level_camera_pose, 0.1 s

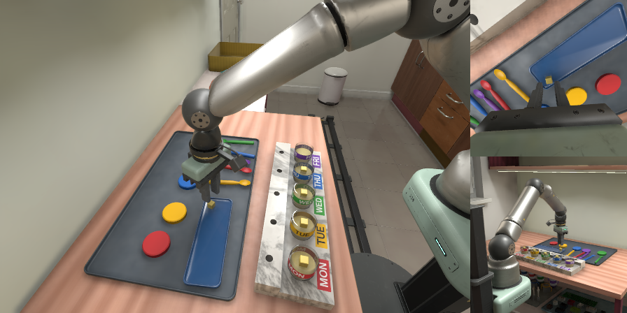R -57 431 387, 0 100 0, -59 0 -81, 23. Base. Camera 491, 0 63 77, 100 -1 0
R486608347500600500441500419023 B500500500

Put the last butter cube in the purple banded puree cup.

R486609347
